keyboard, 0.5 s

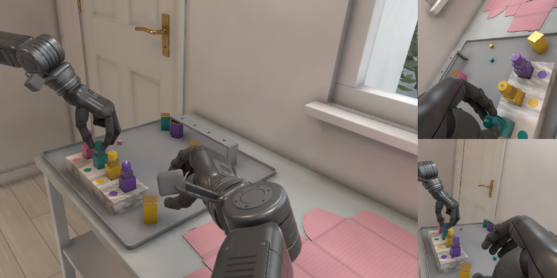R -40 313 461, -54 70 47, 10 -50 86, 36, tips 15 21 124, 21 72 125, 4 72 125, -12 73 122, -28 75 109. L -237 376 713, -1 100 0, -100 -1 -7, 13, tips 16 -32 124, 24 -59 125, 6 -61 125, -10 -41 58, -21 -40 53. Base. Camera 472, 2 44 90, 100 -5 0

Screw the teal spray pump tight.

L> k1 e47 x13 thumb 1 -8 -3 index -1 5 -1 middle -1 5 -1 ring -1 -1 -1 little 0 -1 -1
